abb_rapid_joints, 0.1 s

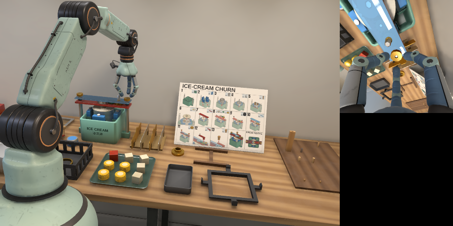R joints 20 33 72 3 67 47, 544 -198 230, 0 0 -100, 38 -93 0, 34, tips 0 -25 146, 22 13 147, -22 13 147. Torso joints 261. Base. Camera -735 -312 679, 92 -6 -39, -5 -100 5
MoveAbsJ [20.0,32.8,72.3,3.2,66.7,46.8], vmax, fine, tool0;
g_MoveTo 34.4;
Set_thumb [0.0,-24.6,146.3];
Set_index [21.9,13.0,146.9];
Set_middle [-21.9,12.9,146.6];
Set_torso [261.0];
Set_base [0.0,0.0,0.0];

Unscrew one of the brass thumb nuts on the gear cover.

MoveAbsJ [19.7,34.0,73.3,2.8,64.8,46.7], vmax, fine, tool0;
g_MoveTo 32.1;
Set_thumb [0.0,-22.6,146.3];
Set_index [19.3,11.5,146.9];
Set_middle [-19.9,11.4,146.6];
Set_base [-0.2,0.0,0.0];
